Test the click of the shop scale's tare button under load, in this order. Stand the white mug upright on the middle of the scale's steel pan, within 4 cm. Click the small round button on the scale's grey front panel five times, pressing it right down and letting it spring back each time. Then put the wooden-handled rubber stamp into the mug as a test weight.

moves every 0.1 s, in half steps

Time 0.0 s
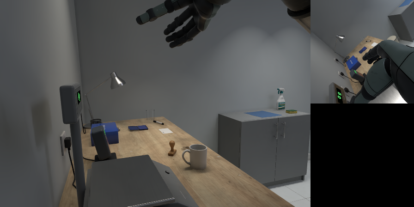C509 R502479360416535542547508588096t515488623i521606624m504606625r487607622e552477318

R501498504
R504502510
R509510517500500497500
R516526535499500493500
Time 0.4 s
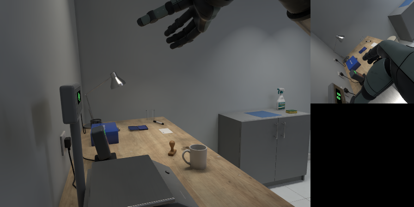C509 R502480361416535542547508588096t515488623i521606624m504606625r487607622e553478318

R523542556496500487500
R532558579494498483500
R538570593494498480500
R542576600493498479500
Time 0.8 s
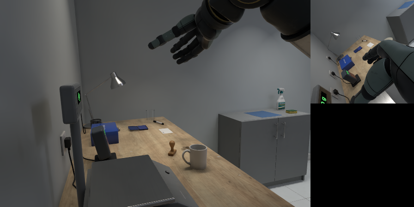C509 R507491373420544540547506588096t515488623i521606624m504606625r487607622e556483328

R545580603493500479500
R545580603493500479500
R545580603494498477500
R545580603494498477500
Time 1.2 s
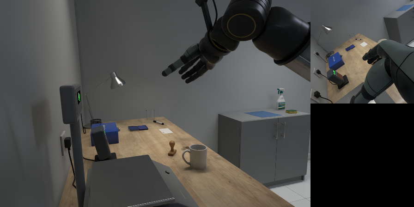C509 R514505390426555537547503588096t515488623i521606624m504606625r487607622e561492343

R545580603494498477500
R542580603494500477500
R542580603494500477500
R542580603494500477500
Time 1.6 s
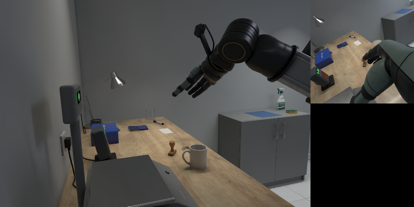C509 R521519407433566535546500589096t515488623i521606624m504606625r487607622e566500358

R545580603494498477500
R545580603494498477500
R543580601494500477500
R542580603494500477500
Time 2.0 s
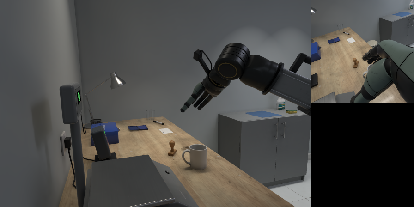C509 R529533423442575532545497589096t515488623i521606624m504606625r487607622e569508372

R542580603494500477500
R542580603494498477500
R542582603493500479500
R541582601494500477500
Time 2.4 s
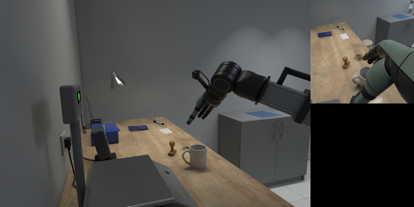C509 R536548440452583528544495590096t515488623i521606624m504606625r487607622e571517387

R541582601494500477500
R541580601494498477500
R542582603494498477500
R541578599493498479500
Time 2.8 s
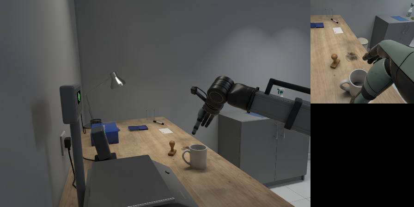C509 R543562457463590525542493591096t515488623i521606624m504606625r487607622e573526403

R539572592494500480500
R530558575496500484500
R523544554498500487500
R513524532
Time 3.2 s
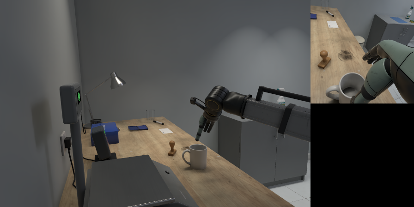C509 R548572469471593522541491591096t515488623i521606624m504606625r487607622e573533415

R507512515
R504502507
hold
hold
hold
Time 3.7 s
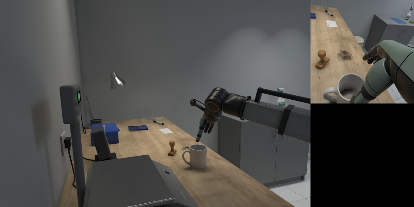C509 R548573470472593522541490591096t515488623i521606624m504606625r487607622e573534417

hold
hold
R501498501
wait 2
R504506504
R506518506
R506540511
R504562516
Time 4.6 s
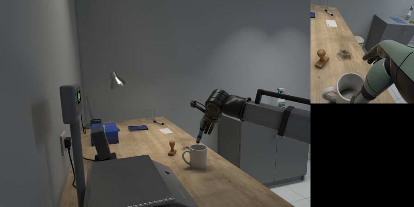C509 R549574471472593522541490591096t515488623i521606624m504606625r487607622e574536417

R497580520
R489588523
R485580521
R483568517t500502501i500499501m500498500r500498500
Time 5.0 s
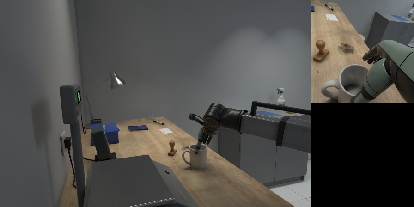C509 R547589474472593522541490591096t515488623i521606624m504606625r487607622e572548420

R487548513t500505501i500495501m500495500r500495500
R492534509t500508501i500492501m500492500r500492500
R494518506t500509501i500491501m500490500r500491500
R500508503t500510500i500490500m500489500r500490500
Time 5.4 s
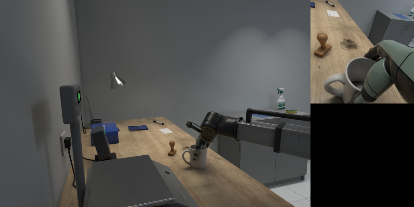C509 R545596476472593522541490591089t515495624i521598625m504600625r488600622e571554422

Ri500490500m500489500r500489500
R501500501t500503501i500501500m500501500r500497500
Rt500519501i500495501m500500501
Rt501536499i499485501m500495500
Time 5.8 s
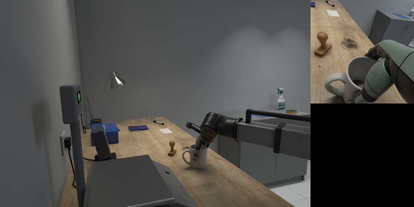C509 R545597476472593522541490591076t515501625i521592626m504592626r488591622e570554422

Rt502541495i499478500m500491499
Ri499478500m500492499
R501492501t502542493i500476499m500489499r500496500
R501480501i500477499
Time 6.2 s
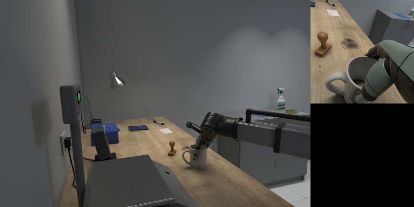C509 R545597476472593522541491591071t515504625i521589626m504590625r488591622e570554422

R499454499
R496420496
R487390487500498500500
R477374478500496500500t505541493i499479499
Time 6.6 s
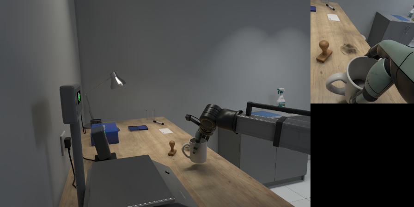C509 R544586475472593522541491591070t514504625i522589625m504590625r488588622e570545421

R459376462500492500500
R439390445500488500500
R420416430500484500500
R407442417500480500500
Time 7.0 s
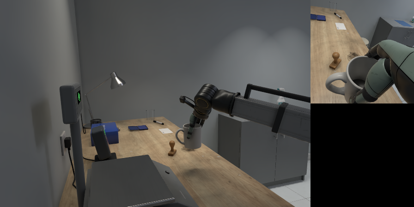C509 R535568467471593521535490593070t515504625i521589625m504590625r488588622e563530415

R402466409500478500500
R397478408499476501500
R396484406499476501500
R396486406499476501500
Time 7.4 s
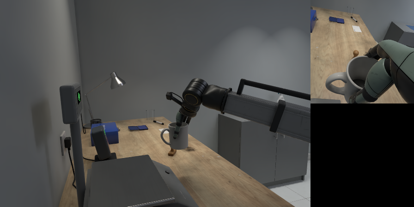C509 R518563451469593517523490597070t515504625i521589625m504590625r488588622e552526404

R394488405500476500500
R396488406500476500500
R396486406500476500500
R396486406499476501500
